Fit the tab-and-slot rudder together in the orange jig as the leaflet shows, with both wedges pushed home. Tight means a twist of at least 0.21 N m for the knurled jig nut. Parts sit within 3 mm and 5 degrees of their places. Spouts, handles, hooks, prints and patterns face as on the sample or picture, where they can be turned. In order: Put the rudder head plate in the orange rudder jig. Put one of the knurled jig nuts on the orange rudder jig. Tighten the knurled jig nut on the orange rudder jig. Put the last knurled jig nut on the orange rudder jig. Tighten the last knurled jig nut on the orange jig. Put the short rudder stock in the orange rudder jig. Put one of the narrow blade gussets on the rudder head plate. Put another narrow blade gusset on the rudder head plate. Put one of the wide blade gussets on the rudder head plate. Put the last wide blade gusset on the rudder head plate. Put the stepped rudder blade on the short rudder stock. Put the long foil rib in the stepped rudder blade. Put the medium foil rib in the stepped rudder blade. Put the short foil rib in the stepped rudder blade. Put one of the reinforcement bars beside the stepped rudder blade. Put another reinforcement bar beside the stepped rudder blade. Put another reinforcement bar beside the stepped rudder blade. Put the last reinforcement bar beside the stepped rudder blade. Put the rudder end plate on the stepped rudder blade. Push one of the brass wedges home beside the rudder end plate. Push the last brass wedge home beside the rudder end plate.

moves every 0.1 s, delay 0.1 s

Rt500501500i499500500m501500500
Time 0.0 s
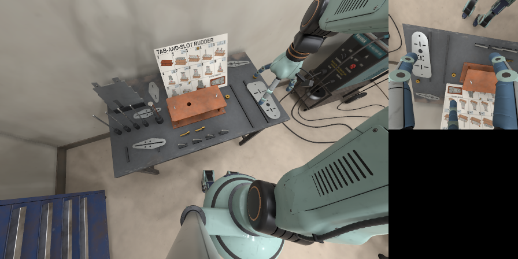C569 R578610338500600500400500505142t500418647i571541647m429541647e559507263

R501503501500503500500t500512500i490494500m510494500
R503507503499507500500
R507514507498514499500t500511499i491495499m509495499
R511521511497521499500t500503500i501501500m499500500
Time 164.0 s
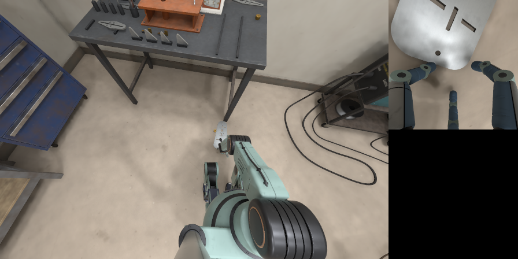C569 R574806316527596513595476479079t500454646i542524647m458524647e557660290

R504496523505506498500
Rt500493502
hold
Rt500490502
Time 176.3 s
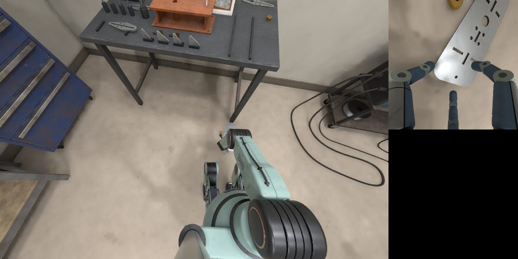C569 R574798326530592524594476477081t500451647i542524647m458524647e555654296

R499516502
R500515502
R503511500
R506505498
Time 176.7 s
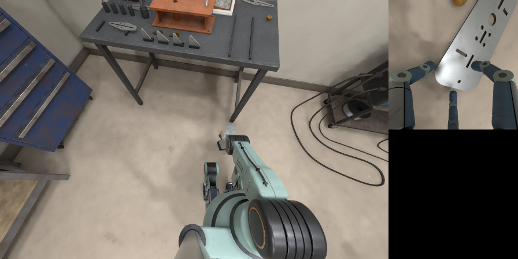C569 R574804326530593523594475477081t500451647i542524647m458524647e555661289

R507501497
R508500496
R508500496
R508500496
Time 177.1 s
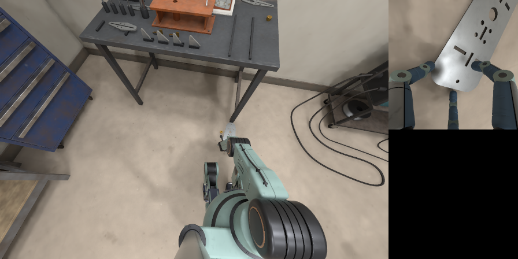C569 R577805325530593523594476477081t500450647i542524647m458524647e557663288

R509501495
R510501495t500505500
R510501494t500507500
R510501494t500509500
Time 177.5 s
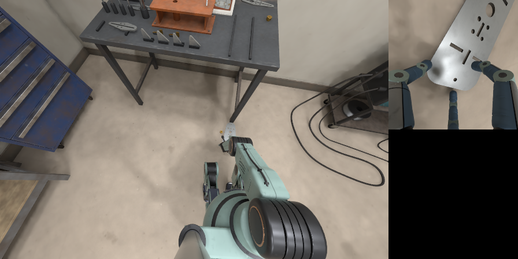C569 R580805324529593524594477477085t500445647i542524647m458524647e559662288

R509499493t500510500
R507496493t500512500
R502492496t500514499
R499489498t500512499
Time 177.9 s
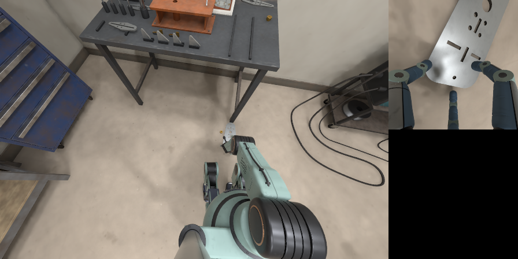C569 R582804322529593524595477477084t500447647i542524647m458524647e561660290

R498492500t500502500
Rt500495501
hold
Rt500496500
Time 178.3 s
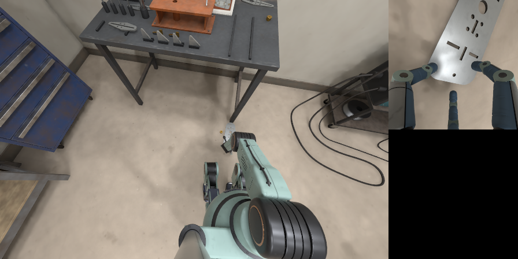C569 R582801322530593524594476477078t500456647i542524647m458524647e561657293

R499500500
R494501503499498500500
R490502506498496500500
R490504506497496500500
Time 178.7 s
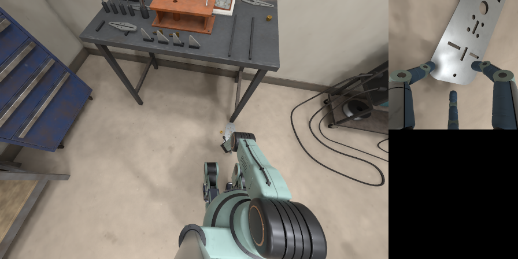C569 R581801323530593523594475478080t500452647i542524647m458524647e560657293

R492507505498496500500
R497508502
R501508500
R505505500
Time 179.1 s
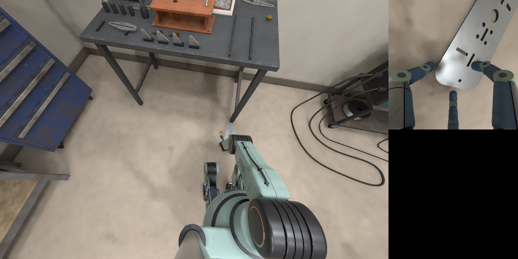C569 R578804324529593522595475484080t500452647i542524647m458524647e558661290

R506503498
R506501498
R506500497
R507500497
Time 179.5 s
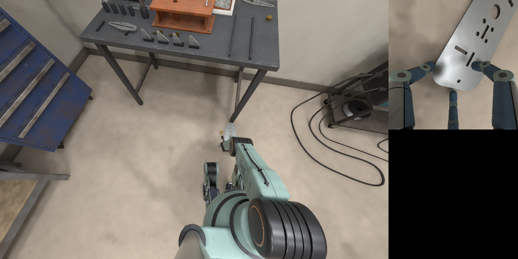C569 R580805324528593522595475484081t500451647i542524647m458524647e560662288

R507500497
R508500497
R508500497t500505500
R508501497
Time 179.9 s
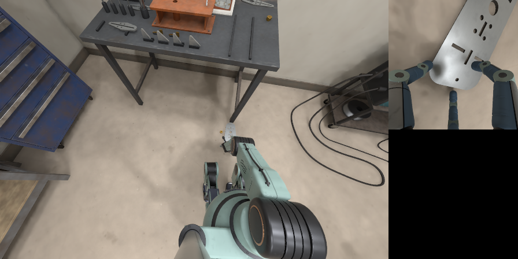C569 R583805323528593523596475484084t500447647i542524647m458524647e562662288

R508501497t500508500
R509500496t500509500
R509501496t500510500
R508501497t500511500
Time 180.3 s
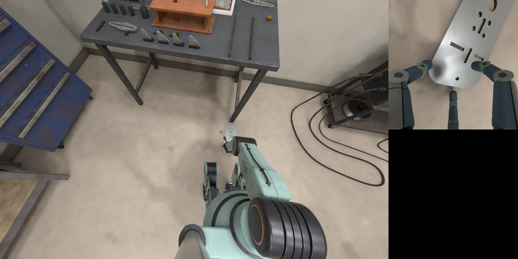C569 R585805322527594523596476484084t500447647i542524647m458524647e564662288

R507500497t500511500
Rt500511500
Rt500510500
Rt500509499
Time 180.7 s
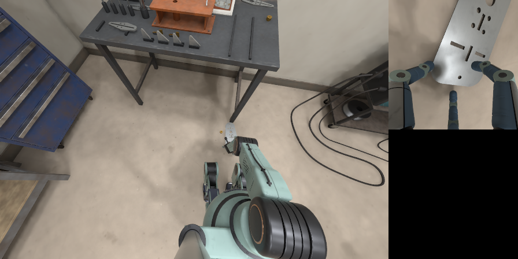C569 R587805321527594522596476484081t500451647i542524647m458524647e565662288

hold
hold
hold
R495498500t500502500
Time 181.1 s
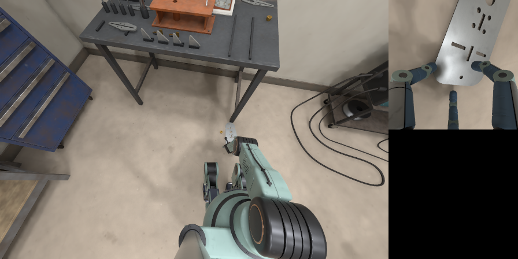C569 R587805321528593522596475484077t500456646i542524647m458524647e565662288

R489495500t500500501
R491491500t500496501
R496490499t500494501
R499493500t500494500
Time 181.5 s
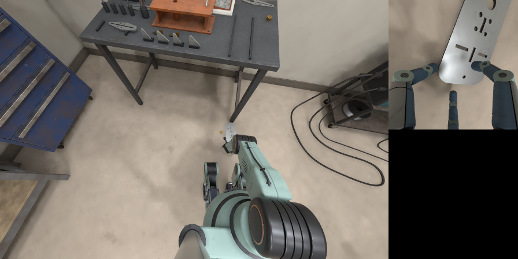C569 R584803321528593523595475484077t500457647i542524647m458524647e563659291

R500497500
hold
hold
R506500497500499499500
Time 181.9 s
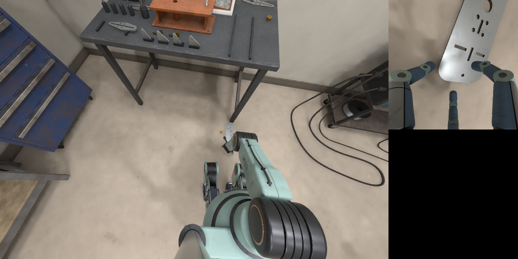C569 R584801321528593523595475484081t500452647i542524647m458524647e563657293

R513500493501498499500
R517500491501497499500
R518499491501497499500
R519499491502497499500
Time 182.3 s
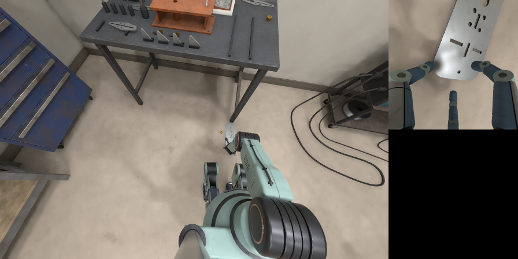C569 R589801319529593524595474486081t500452647i542524647m458524647e566657292

R519499491502497499500
R519499491501497498500
R519499491501497498500
R518500491501497499500
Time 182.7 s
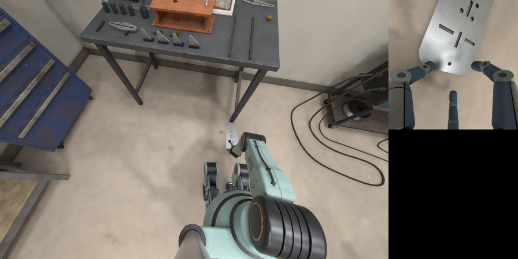C569 R597801315529592528596472490081t500452647i542524647m458524647e573656291

R518500490502497499500
R517500491502497499500
R516502493501497499500
R510506497
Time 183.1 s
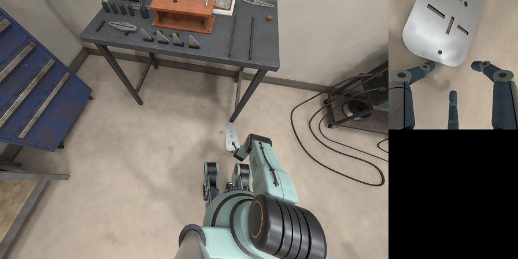C569 R605801311529590531596471493081t500452647i542524647m458524647e579657288

R504510499
R501509501
R500506504
R499503503
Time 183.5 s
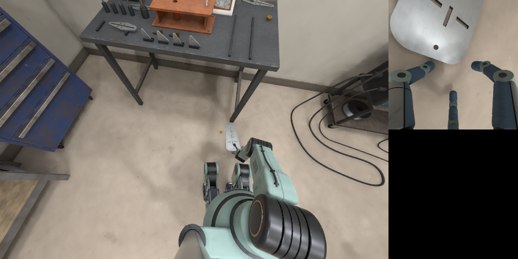C569 R607804311529590532595471495081t500452647i542524647m458524647e580661284

hold
hold
R500500503
R500500506
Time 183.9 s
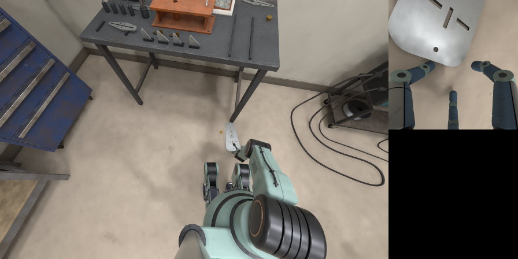C569 R607805312529590532595471495081t500452647i542524647m458524647e580662284

R499501509
R499500512
R500499515
R501498518502501499500
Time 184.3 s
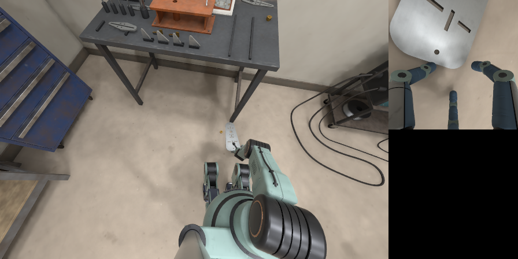C569 R606805313528591530596471496078t500455646i542524647m458524647e579662283

R502497520t500495501
R503496522t500493502
R504496522t500491502
R504496522t500490502
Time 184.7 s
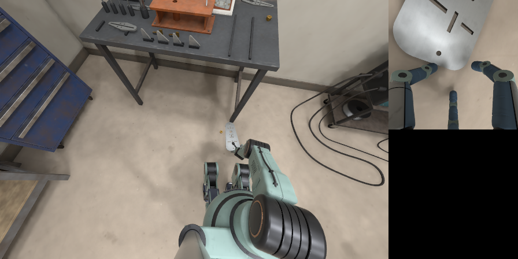C569 R606805314527592529596472500077t500457645i542524647m458524647e579662283

Rt500489502
Rt500489502
Rt500488502
hold
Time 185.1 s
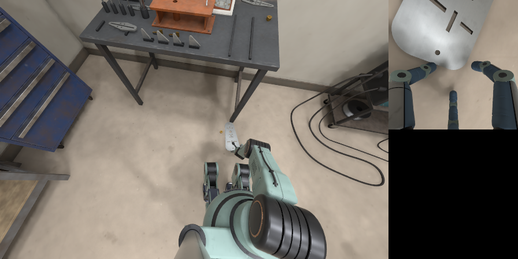C569 R606805314526592528596472501079t500455646i542524647m458524647e579662284

Rt500488502
hold
hold
R504495522
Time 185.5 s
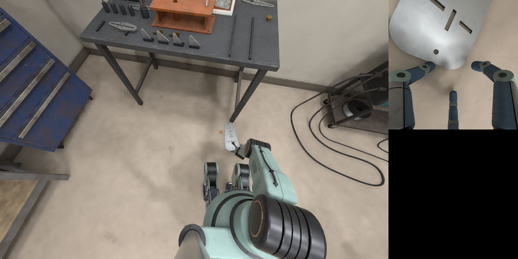C569 R606805314526592528596473501081t500452646i542524647m458524647e579661284

R504493523
R504491524t500491501
R504488525
R504486525t500496500
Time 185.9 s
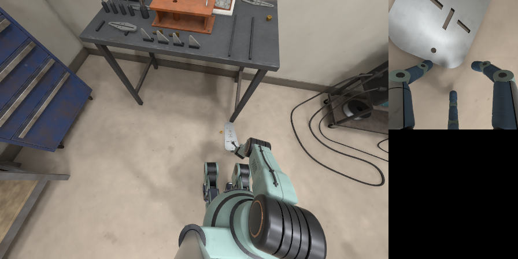C569 R606804314526592528596472503085t500445647i542524647m458524647e579661285

R505486524t500503500
Rt500511501
R499500501t500509500
Rt500507499
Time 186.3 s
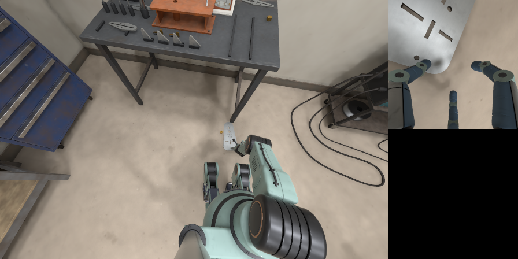C569 R607800321529590531595470497085t500445648i542524647m458524647e579658288

Rt500505499
hold
hold
R500501499
